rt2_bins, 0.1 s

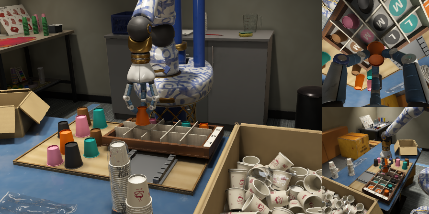R 487 -6 140, 5 -2 -100, 100 8 4, 30, tips 0 -21 146, 21 12 146, -21 12 146. Base. Camera 1575 227 546, -93 -15 -34, -14 99 -4

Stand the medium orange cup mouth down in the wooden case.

0 129 146 127 128 127 137 227 128 128 128 128 128 128 128 128 128 128 128 128
